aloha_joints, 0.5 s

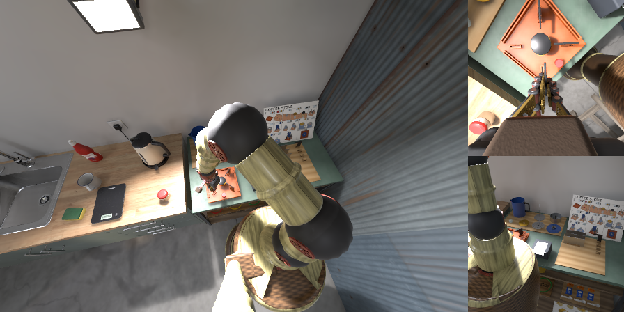R joints -41 9 45 107 -1 19 81, 348 272 1017, 0 -1 -100, -63 -78 1, 3. Torso joints 424. Base. Camera 42 190 1899, 50 -6 -87, -11 -99 0
[-0.709, 0.158, 0.788, 1.861, -0.023, 0.340, 1.408, 0.02, 0.424, 0.000, 0.000, 0.000]

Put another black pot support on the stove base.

[-0.715, 0.265, 0.840, 1.794, -0.016, 0.247, 1.423, 0.00, 0.424, 0.000, 0.000, 0.000]
